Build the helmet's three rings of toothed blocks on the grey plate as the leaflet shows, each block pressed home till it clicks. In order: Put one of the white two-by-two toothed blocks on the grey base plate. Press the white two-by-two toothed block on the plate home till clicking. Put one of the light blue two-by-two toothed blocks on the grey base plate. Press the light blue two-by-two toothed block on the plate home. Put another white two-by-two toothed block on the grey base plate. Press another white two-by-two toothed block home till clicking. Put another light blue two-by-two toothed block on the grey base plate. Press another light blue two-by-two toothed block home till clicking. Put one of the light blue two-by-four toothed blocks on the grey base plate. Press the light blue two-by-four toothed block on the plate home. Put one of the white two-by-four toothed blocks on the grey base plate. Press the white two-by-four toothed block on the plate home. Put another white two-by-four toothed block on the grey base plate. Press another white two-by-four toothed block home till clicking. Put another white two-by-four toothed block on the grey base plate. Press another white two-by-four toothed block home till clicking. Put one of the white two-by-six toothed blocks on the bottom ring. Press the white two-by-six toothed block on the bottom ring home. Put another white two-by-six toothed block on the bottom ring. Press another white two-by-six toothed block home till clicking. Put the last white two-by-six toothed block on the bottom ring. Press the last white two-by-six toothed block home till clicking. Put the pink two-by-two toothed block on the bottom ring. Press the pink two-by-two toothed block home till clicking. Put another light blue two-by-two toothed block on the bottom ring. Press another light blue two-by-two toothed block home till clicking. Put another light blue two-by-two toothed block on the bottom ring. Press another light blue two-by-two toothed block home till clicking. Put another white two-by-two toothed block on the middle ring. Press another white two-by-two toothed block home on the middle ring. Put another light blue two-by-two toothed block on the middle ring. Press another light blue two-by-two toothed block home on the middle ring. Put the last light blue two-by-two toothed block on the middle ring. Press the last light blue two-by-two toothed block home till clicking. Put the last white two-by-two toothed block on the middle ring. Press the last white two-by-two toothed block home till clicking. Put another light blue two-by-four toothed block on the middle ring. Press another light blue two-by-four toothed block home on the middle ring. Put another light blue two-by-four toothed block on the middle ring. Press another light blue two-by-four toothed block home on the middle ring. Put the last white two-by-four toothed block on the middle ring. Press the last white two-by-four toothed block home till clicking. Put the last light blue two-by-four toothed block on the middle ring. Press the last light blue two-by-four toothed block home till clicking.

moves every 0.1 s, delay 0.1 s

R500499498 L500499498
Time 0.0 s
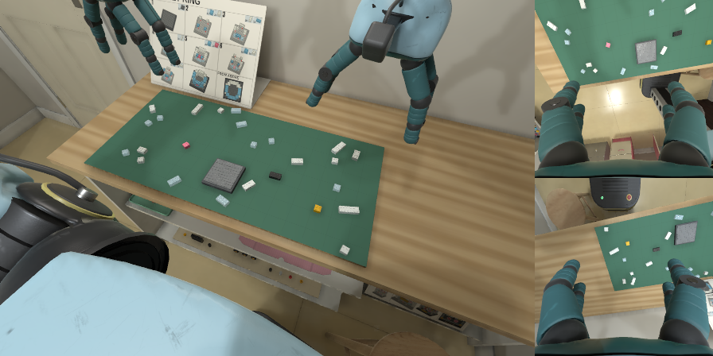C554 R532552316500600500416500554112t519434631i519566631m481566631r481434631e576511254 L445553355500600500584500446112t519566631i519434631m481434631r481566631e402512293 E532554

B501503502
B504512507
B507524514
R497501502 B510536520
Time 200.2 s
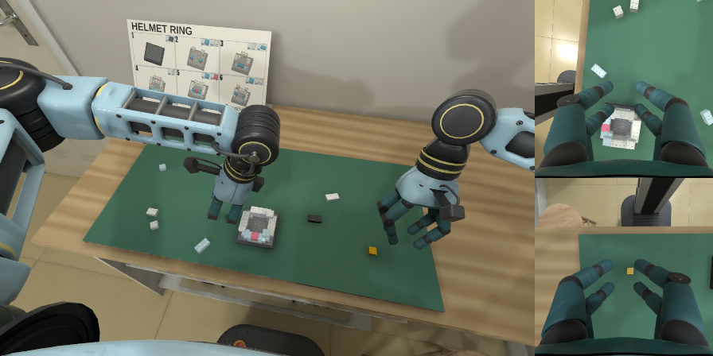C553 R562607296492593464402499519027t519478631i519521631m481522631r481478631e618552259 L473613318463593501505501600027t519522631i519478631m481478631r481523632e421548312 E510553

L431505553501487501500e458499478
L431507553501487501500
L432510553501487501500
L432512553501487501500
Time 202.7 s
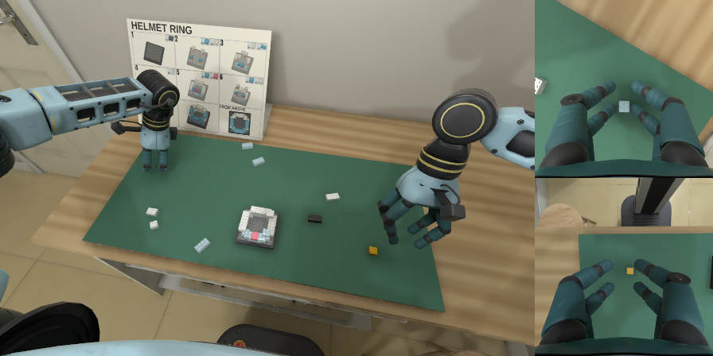C553 R563606296493593463402500519027t519478631i519521631m481522631r481478631e618552259 L422629359465593488469500595018t519517631i519483631m481482631r481517632e403554303 E510553

Lt500494500i500506500m500505500r500494500
Lt500494500i500506500m500505500r500494500
Lt500494500i500506500m500500499r500499500
Lt500494500i500506500m500500499r500499499
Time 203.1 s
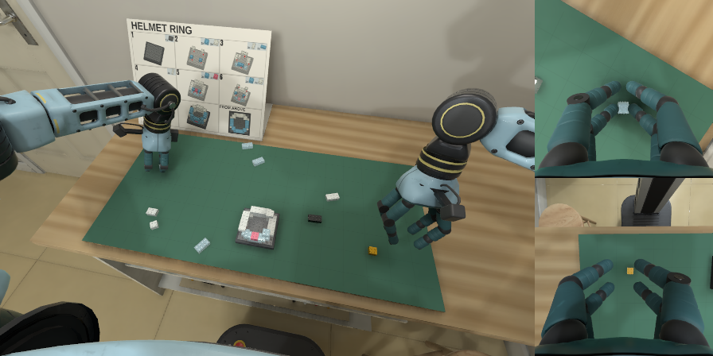C553 R562606296492593464402500519027t519478631i519521631m481522631r481478631e618552259 L422630359465593489469500595004t519510631i519489632m481485632r481514632e403554304 E510553

Lt500497499i500504499m500502499r500496498
Lt500498498i500505497m500508498r500491497
Lt500495497i500509495m500513496r500486495
Lt500496498i500507496m500511497r500488496
Lt500499499i500503498m500506498r500492497
Li500502499
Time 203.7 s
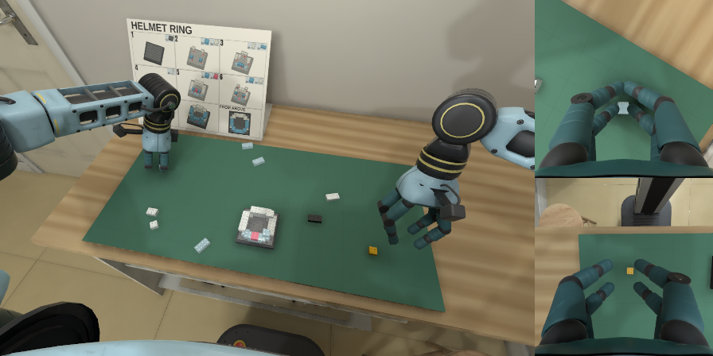C553 R563606296493593463402500519027t519478631i519521631m481522631r481478631e618552259 L422631359465593489469500595000t519506630i519494630m481486631r481513632e403554304 E510553

L500498499
L500495499
L501489498
L503483496500498500500
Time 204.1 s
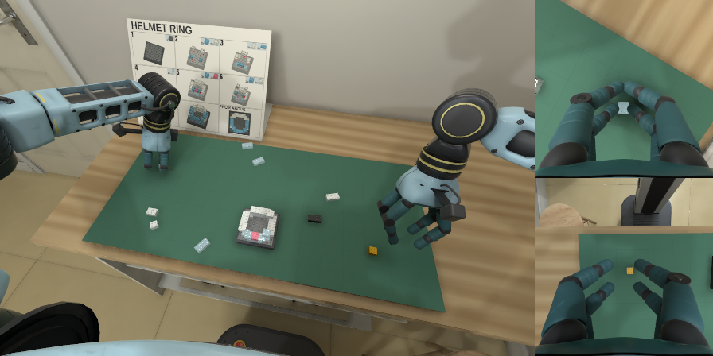C553 R563606296493593463402500519027t519478631i519521631m481522631r481478631e618552259 L422630359465593488470500595000t519507630i519493630m481485631r481513631e403554303 E510553

L511478489500494500500r500492498
L523475480500489500500e499489501
L535476469500483500500e502489500
L546477460500478500500
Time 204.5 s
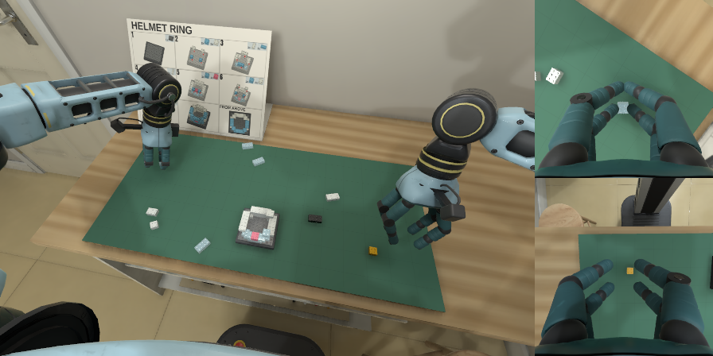C553 R563606296493593463402500519027t519478631i519521631m481522631r481478631e618552259 L427623355466593486462500593000t519507630i519493630m481485631r481513632e402552303 E510553

L552481454499475500500
L555483452499473500500
L556487451498472500500
L557490450499472500500
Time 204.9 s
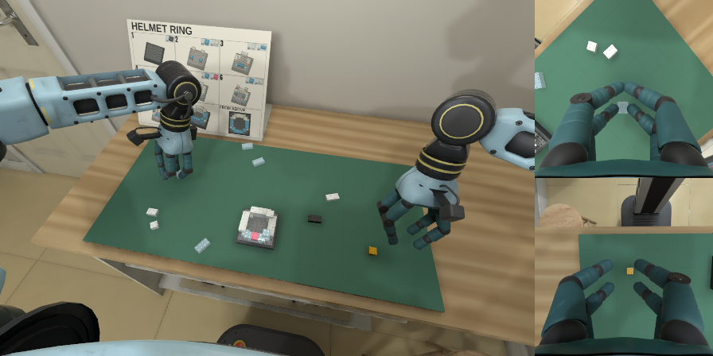C553 R563606296492593463402500519027t519478631i519521631m481522631r481478631e618552259 L444617340471593478438499578000t519507630i519493630m481485631r481512632e403550303 E510553

L558492450499472499500
L558494450499471499500
L559496450498471499500e518501511
L558499451498471499500
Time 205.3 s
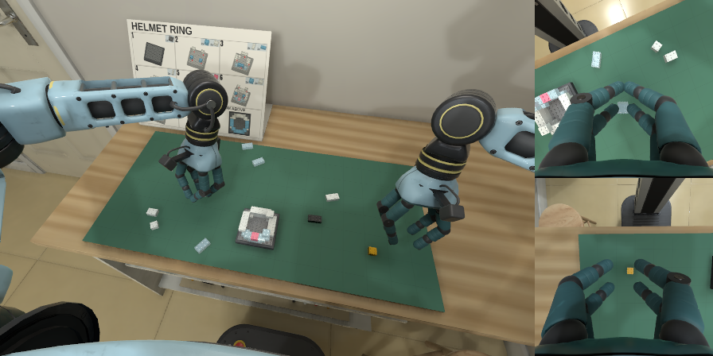C553 R562606296493593463402500519027t519478631i519521631m481522631r481478631e618552259 L463614324479593470416499555000t519507630i519493630m481485631r481512632e406550306 E510553

L555503454499473499500
L549508459499476499500
L538512467499482499500
L525514478499488499500
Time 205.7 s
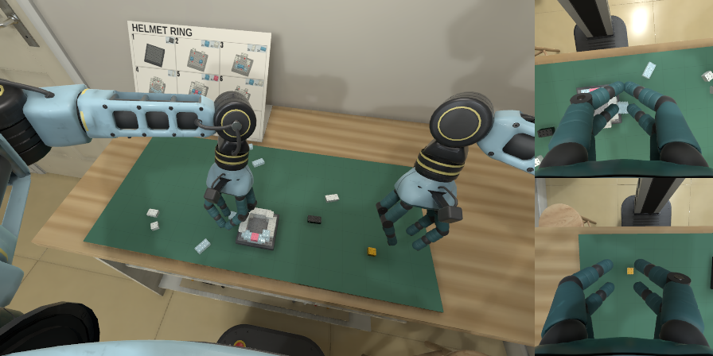C553 R562608296492593463402500519027t519478631i519521631m481522631r481478631e617552259 L481617309489593465404499528000t519507630i519493630m481485631r481512632e413552309 E510553

L514514488500493499500
L506511494
L502507497
hold
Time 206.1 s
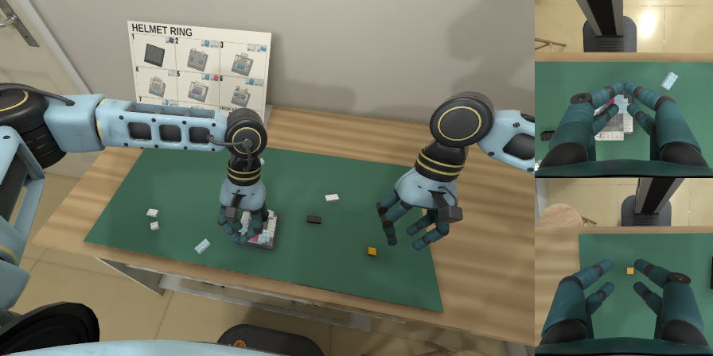C553 R562607296492593463402500519027t519478631i519521631m481522631r481478631e617552259 L486621305492593464402500520000t519507630i519493630m481485631r481512632e417555311 E510553

hold
hold
L499499500500500499500
L498499500
L498501499
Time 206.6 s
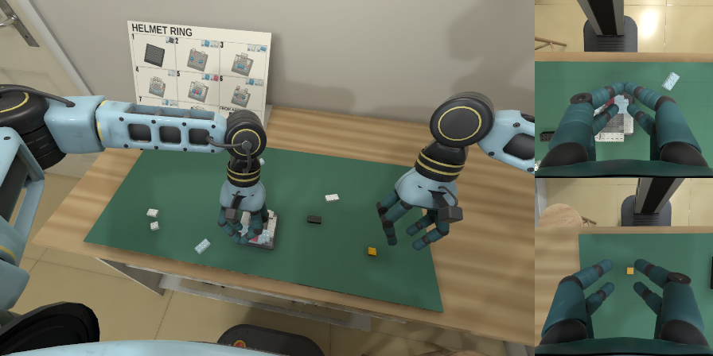C553 R562607296492593463402500519027t519478631i519521631m481522631r481478631e617552259 L486622305493593463402500520000t519507630i519493630m481485631r481512632e416555311 E510553

L499503499
hold
L500502499
hold
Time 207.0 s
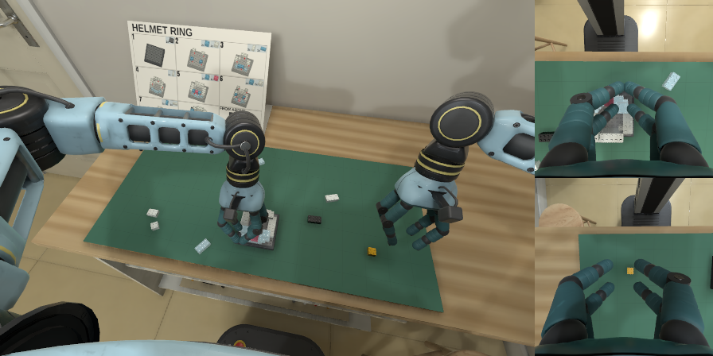C553 R562607296492593463402500519027t519478631i519521631m481522631r481478631e617552259 L486622305493593463402501520000t519507630i519493630m481485631r481512632e416556311 E510553

L499501499
hold
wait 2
L500500499
hold
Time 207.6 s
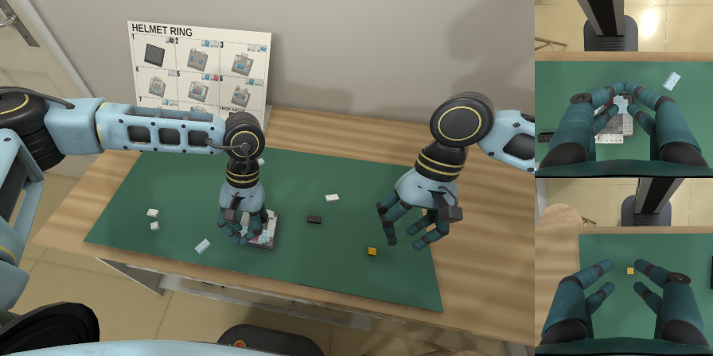C553 R562607296492593463402500519027t519478631i519521631m481522631r481478631e617552259 L486623305493593463402501520000t519507630i519493630m481485631r481512632e416556311 E510553

hold
L499500500
hold
hold
Lr500493497
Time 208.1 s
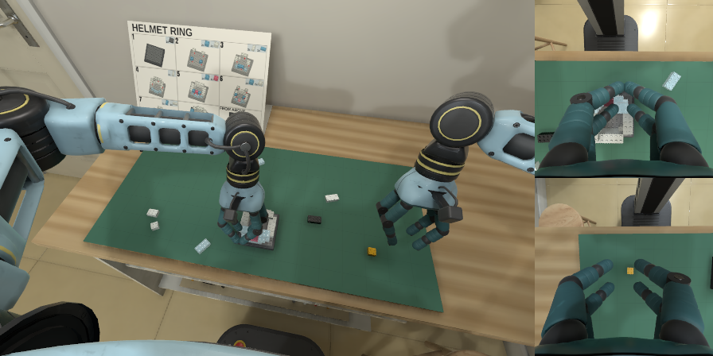C553 R562607296492593463402500519027t519478631i519521631m481522631r481478631e617552259 L486623305493593463402501520000t519507630i519493630m481485631r481512632e416556311 E510553

hold
hold
hold
hold
hold
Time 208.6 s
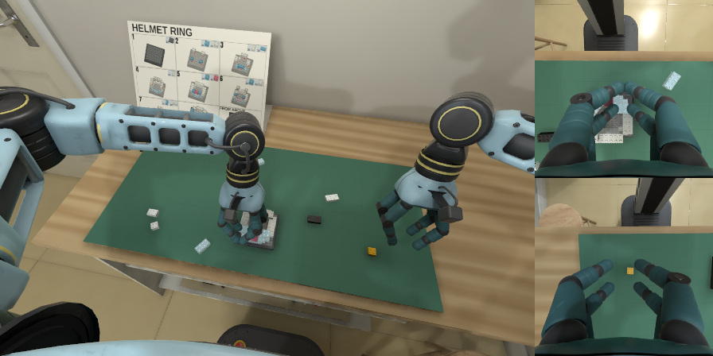C553 R562607296492593463402500519027t519478631i519521631m481522631r481478631e617552259 L486623305493593463402501520000t519507630i519493630m481485631r481512632e416556311 E510553

L499500499
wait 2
Lt500499500i500501499m500506498r500495498
Lt500506501i500495500m500501499r500501499
Lt500512501i500488501m500496500r500507499
Lt500514501i500486501m500494500r500509500
L499500499m500494500r500508500
